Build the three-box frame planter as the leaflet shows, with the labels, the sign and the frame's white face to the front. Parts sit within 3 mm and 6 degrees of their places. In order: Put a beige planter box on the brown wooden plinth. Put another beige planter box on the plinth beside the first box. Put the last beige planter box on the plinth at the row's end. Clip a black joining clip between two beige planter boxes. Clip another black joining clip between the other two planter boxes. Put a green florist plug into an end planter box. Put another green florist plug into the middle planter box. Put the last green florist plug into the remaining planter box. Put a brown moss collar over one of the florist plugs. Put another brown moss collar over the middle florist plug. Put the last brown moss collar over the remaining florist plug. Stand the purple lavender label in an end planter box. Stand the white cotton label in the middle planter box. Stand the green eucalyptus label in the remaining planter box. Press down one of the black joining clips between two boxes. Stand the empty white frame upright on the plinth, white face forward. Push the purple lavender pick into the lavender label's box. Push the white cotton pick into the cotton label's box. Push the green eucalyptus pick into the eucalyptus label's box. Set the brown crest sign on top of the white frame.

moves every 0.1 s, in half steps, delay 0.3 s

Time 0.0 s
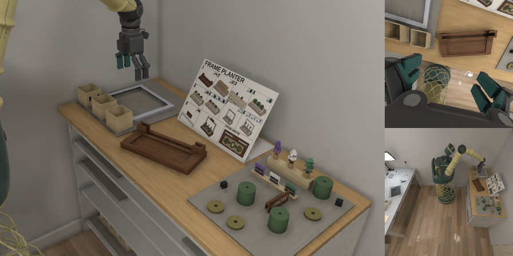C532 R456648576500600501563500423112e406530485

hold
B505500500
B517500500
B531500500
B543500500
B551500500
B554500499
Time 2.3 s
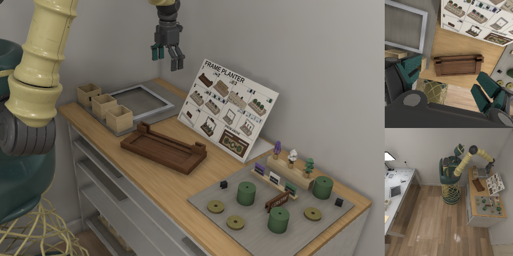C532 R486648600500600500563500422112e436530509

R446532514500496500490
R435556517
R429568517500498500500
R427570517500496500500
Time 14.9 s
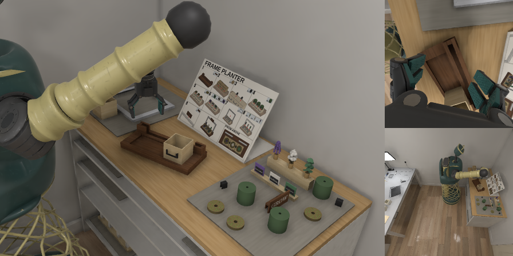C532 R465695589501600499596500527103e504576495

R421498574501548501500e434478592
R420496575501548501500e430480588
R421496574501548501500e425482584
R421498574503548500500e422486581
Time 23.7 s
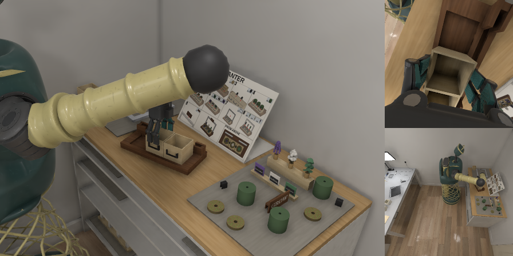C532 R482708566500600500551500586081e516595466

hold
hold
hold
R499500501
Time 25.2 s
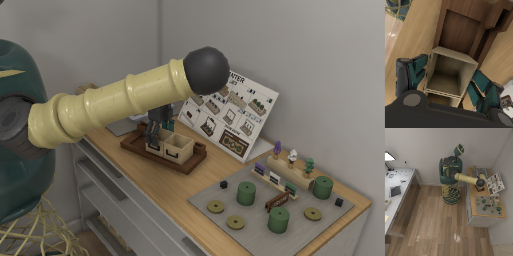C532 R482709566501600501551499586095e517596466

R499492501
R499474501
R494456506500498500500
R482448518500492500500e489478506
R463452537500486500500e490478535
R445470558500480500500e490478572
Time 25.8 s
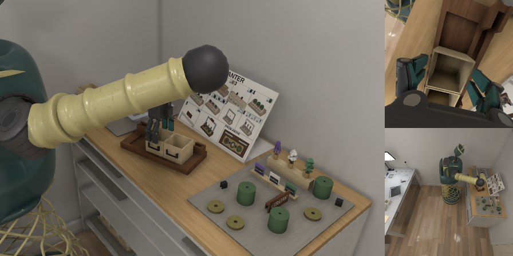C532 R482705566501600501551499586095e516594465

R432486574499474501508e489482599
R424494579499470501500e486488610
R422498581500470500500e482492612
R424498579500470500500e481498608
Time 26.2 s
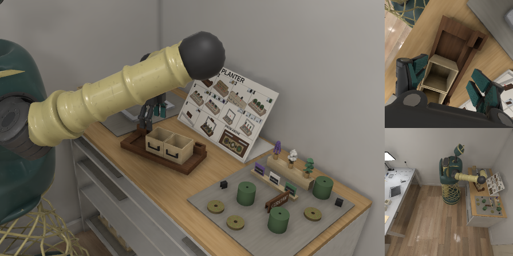C532 R473696576501600501540499592095e514589472

R422498578501470501500e476500603
R424498579501470501500e473502600
R424498579501470501500e469506599
R424498579501470501500e466510596
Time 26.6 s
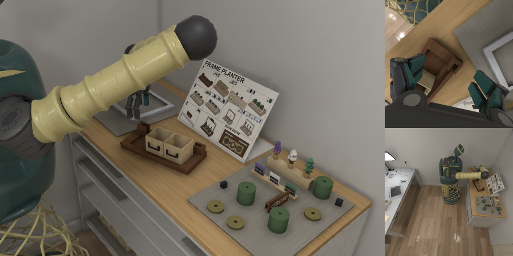C532 R456695594501600500517500599103e510587497

R425498578501470501500e464512593
R425498578501472501500e461516591
R424498579503472500500e456516589
R424498579503470500500e454520586
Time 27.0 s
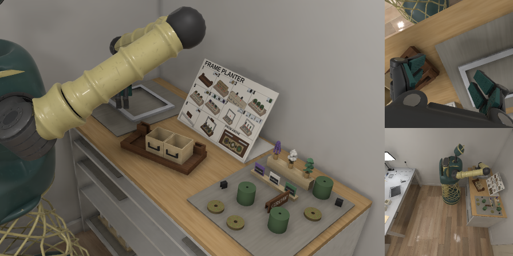C532 R440695612501600500494500600103e503587520

R424498579501470501500e452522585
R424498579501470501500e449524582
R424498579501470501500e445526581
R424500579501470499500e441526577
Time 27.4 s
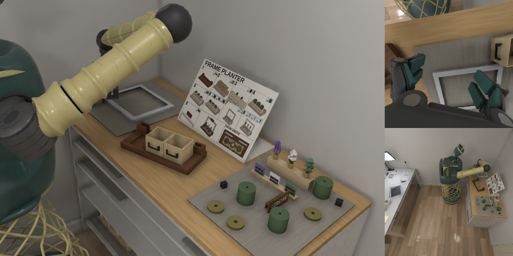C532 R423695630501600500472500596103e494591541

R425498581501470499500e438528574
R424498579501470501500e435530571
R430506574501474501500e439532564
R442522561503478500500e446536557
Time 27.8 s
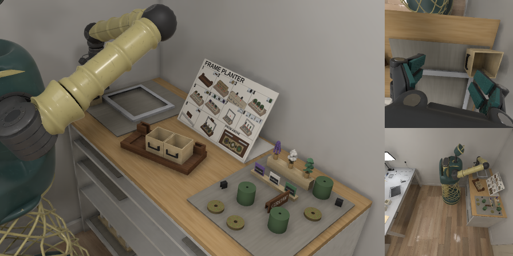C532 R406694648501600500450501587103e481597560

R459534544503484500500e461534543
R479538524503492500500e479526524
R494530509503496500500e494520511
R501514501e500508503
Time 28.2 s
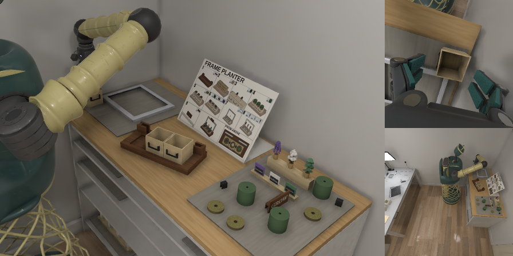C532 R392697663500600499435501576103e468604575

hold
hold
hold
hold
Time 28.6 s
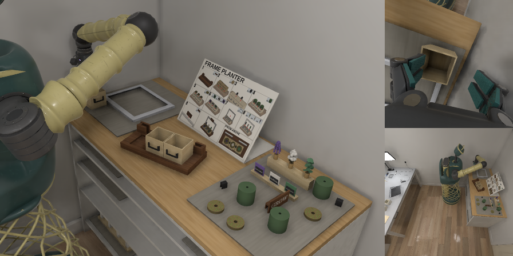C532 R390702665500600500432500574103e465609578

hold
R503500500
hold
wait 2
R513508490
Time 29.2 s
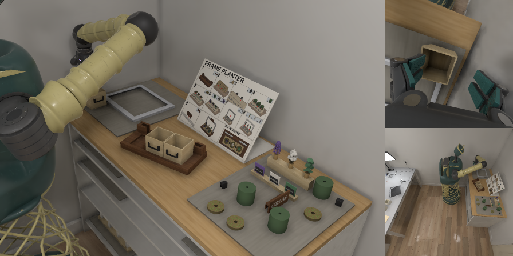C532 R391702665500600501432500574103e465608578

R527516482500502500500
R531524480
R524530482
R513532490e516522499
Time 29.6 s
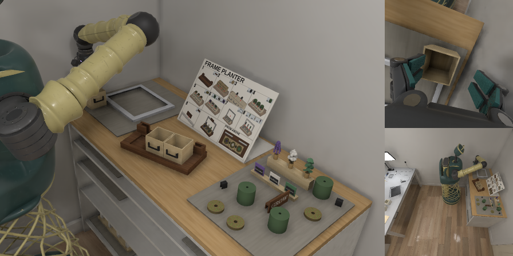C532 R393703664500600501433500574103e466608577

R503528497e507522504
R500518500e499510504
hold
hold
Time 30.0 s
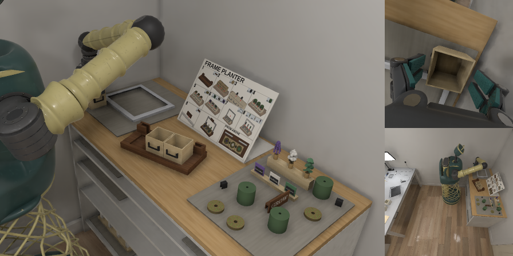C532 R397710661500600501433500574103e471611575

R500498500499500501469
hold
hold
hold
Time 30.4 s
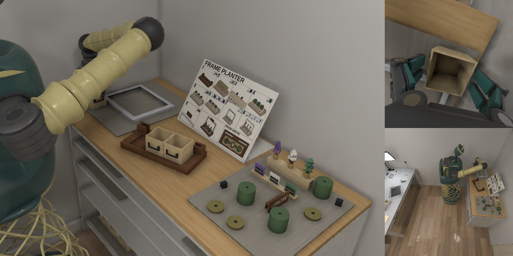C532 R397711661500600500433500574103e470612576

hold
hold
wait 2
R499500499
hold
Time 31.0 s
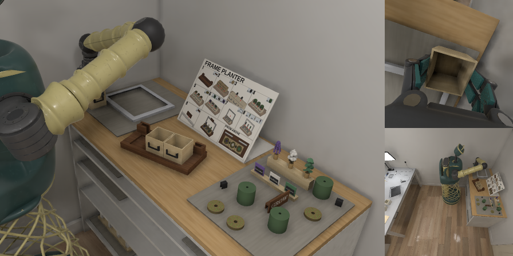C532 R397711661499600500433500574081e471612576

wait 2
R500482500
R500458500
R500428500e500464486
R504414493500504500500e504456479
R525426469499514499500e524452462
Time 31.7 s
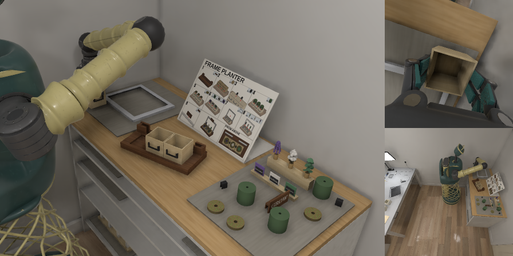C532 R397708661500600500433500574081e471611575

R547448442500526500500e544450442
R561472425500534500500e555458431
R566490419499536501500e558466428
R566498419497536500500e555468425
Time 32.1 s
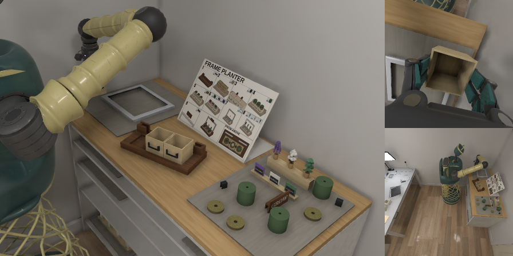C532 R400692656500600500439500579081e473602570

R568500418497538500500e551470423
R566502416499538499500e551472421
R566500416499538499500e546472419
R568500418499538501500e544474414
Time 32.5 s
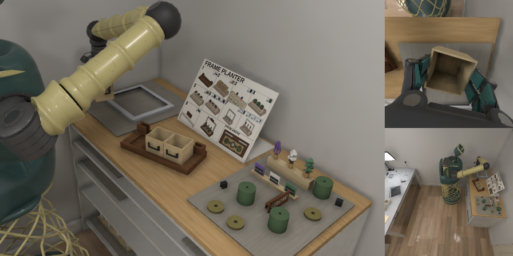C532 R414690638500600501463499593081e485593553

R568500418499538501500e539476412
R565500418499536499500e537478412
R566500416499536499500e534482409
R566500419497538500500e531484407
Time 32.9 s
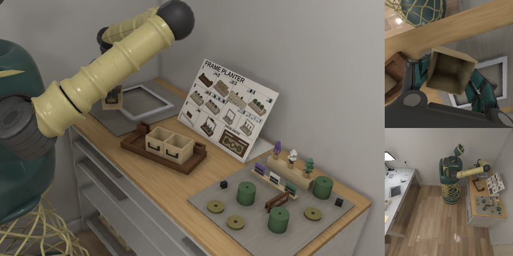C532 R429690620500600501491499600081e495587534

R566500419497538500500e528486404
R566500419499536499500e525488401
R566502419499536499500e524492400
R563512425499534499500e521500411
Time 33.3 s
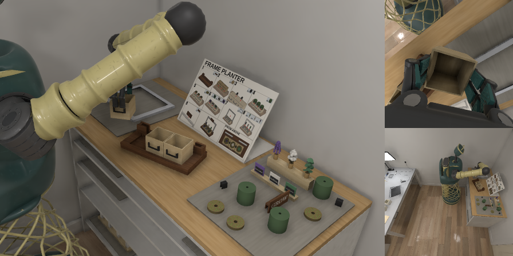C532 R443690601500600501520499598081e503582513

R556528435499528499500e518508428
R544544453499520499500e518518456
R531552472499512499500
R518546484
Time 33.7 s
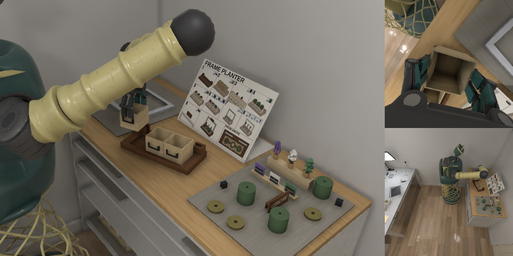C532 R457692584500600501544499590081e508581492

R510532493
R504516496500500500500
R501506499
hold
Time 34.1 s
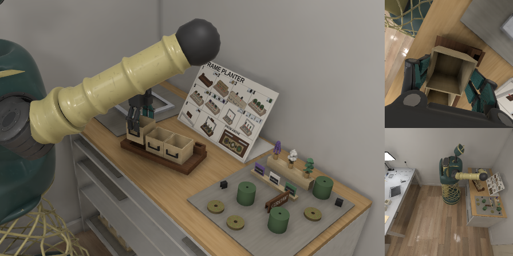C532 R463702578501600500551500586081e511585486

hold
hold
R503500500499500501500
R506500500497500503500
R507500499497500503500
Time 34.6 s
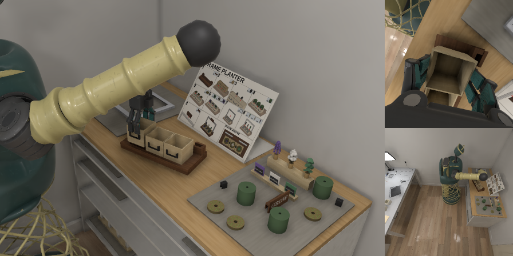C532 R463704578500600500551500586081e512586486

R506502497497500503500
R506502497496500501500
R506502500496500501500
R504502501
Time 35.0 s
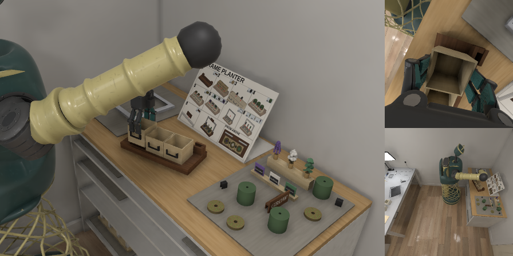C532 R464704577499600499551502586081e512587485

R501504501
R500506500
R500506500
R499506501
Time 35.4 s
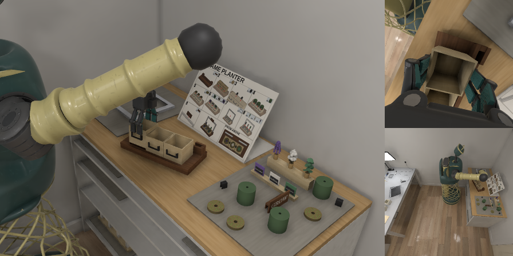C532 R465705577497600496551505586081e513588486

R499506501e504510501
R500506500503500500500
R499504499504500499500
R496504496506500497500
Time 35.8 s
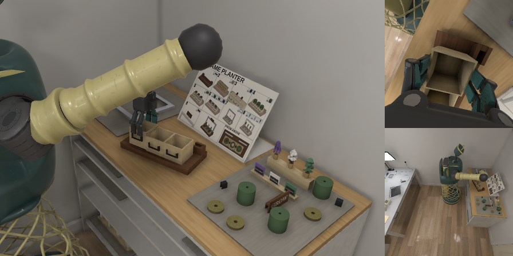C532 R466706577497600496551504586081e513589486

R494504497507500496500
R499504499
R500504500
R500504500
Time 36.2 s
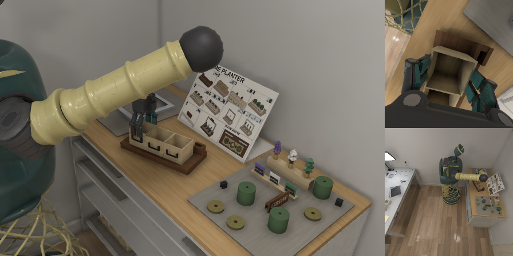C532 R465707577499600499551501586081e513590485

R499504501
hold
hold
R500500500
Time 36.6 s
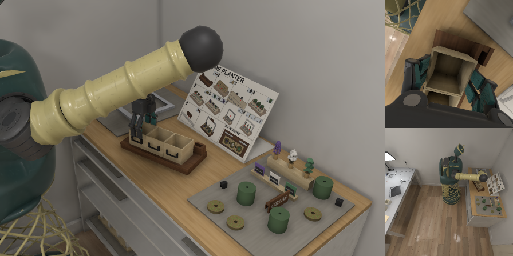C532 R465708576500600501551499586081e514589485

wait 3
R499500501500500500514
R499502501500500500513
R497504500
hold
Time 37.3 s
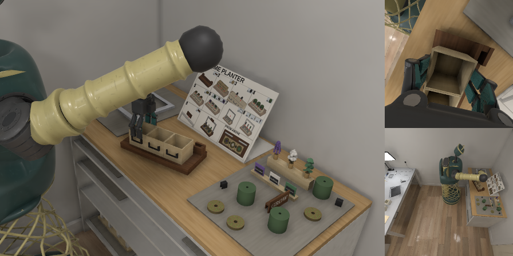C532 R465708576500600501551499586081e513589485

hold
R500500500
hold
hold
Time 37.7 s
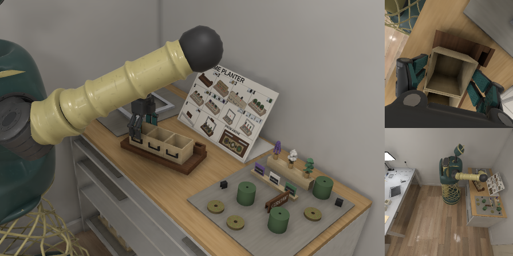C532 R465709576500600501551499586095e513590485

R500492500
R500474500
R503460497
R510454493500496500500e496486465
R524458482500490500500e501496448
R547470467500484500500e507508428
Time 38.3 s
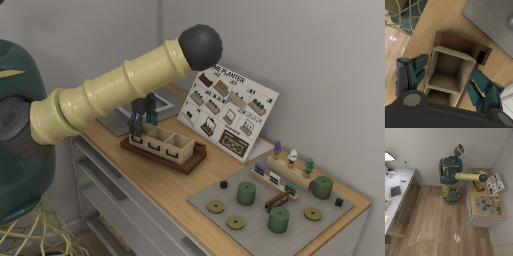C532 R465705576500600501551499586095e513588484

R565484452499478499460e511522412
R578496442499474499460e512534400
R583500439500472500460e508538395
R586502436500470500460e504540397
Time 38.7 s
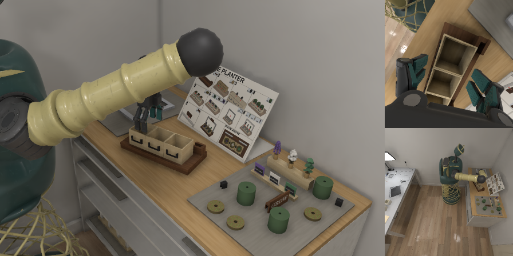C532 R473697571500600501543499590095e513587472

R587504435499468499482e500542401
R587506435499468499500e495546405
R586504436499470499500e493546411
R586502436499470499500e488542415
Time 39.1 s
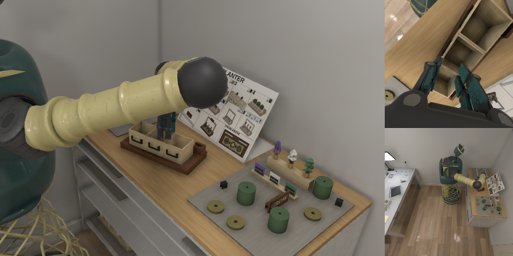C532 R491697556499600501522499598037e514596449

R587504435497470497500e486542421
R586504436497470497500e484542428
R588504438499470499500e484544434
R589504436499470499500
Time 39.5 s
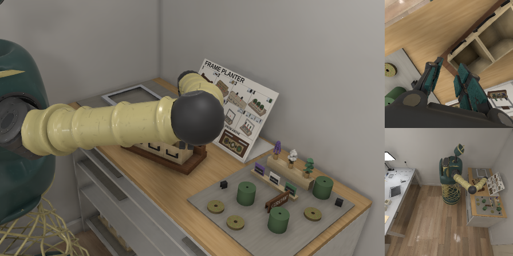C532 R510698541499600501498499600037e512606428

R586508436500470497500
R580518442500472497500
R565534452499476499500
R544550470497484497500
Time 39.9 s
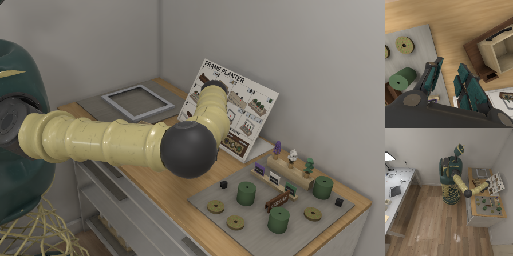C532 R529700527499600501475499597037e508616413

R524556484497492497500
R508548494e507520504
R501532499e504514501
R500516500501500499500
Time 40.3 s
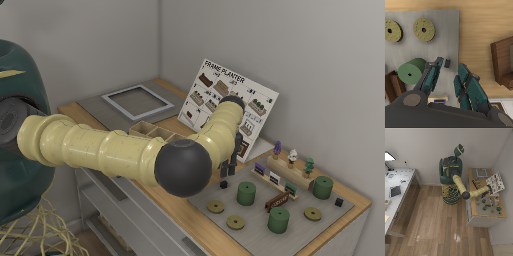C532 R542709517499600500461499592037e506622406

hold
hold
hold
hold
